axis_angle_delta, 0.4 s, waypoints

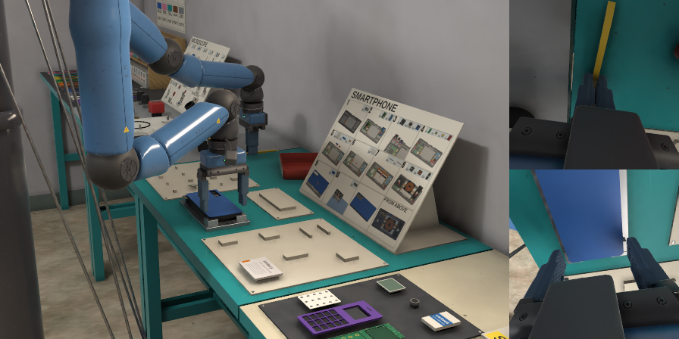R 351 -72 50, 0 0 -100, 100 0 0, 84. L 627 388 19, 0 0 -100, -4 -100 0, 6. Base. Camera -170 -1396 585, 39 87 -31, 91 -41 0

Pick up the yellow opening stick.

right position: 0.0 0.0 0.0
left position: -4.2 -5.3 3.7; rotation: 0.00 0.11 -0.99 17.0; gripper: 0.0
base: 0.0 0.0 0.0
